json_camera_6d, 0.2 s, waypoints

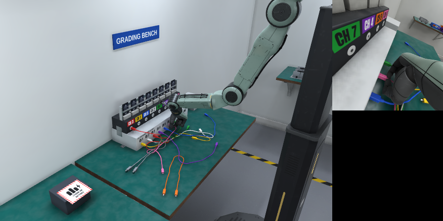R 47 111 1671, -27 85 45, 63 -20 75, 0, tips 22 44 127, 25 62 131, 8 54 76, -13 52 68. Base. Camera 860, 2 -90 -45
{"arm": {"position": [0.047, 0.111, 1.671], "rotation": [-0.725, -0.491, 0.483, 0.632, -0.196, 0.750], "gripper": 0.000, "thumb": [0.022, 0.044, 0.127], "index": [0.025, 0.062, 0.131], "middle": [0.008, 0.054, 0.076], "ring": [-0.013, 0.052, 0.068]}, "base": [0.000, 0.000, 0.000]}

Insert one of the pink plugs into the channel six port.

{"arm": {"position": [0.045, 0.109, 1.668], "rotation": [-0.732, -0.486, 0.477, 0.625, -0.201, 0.754], "gripper": 0.000, "thumb": [0.023, 0.049, 0.124], "index": [0.026, 0.060, 0.126], "middle": [0.008, 0.053, 0.081], "ring": [-0.013, 0.051, 0.074]}, "base": [0.000, 0.000, 0.000]}
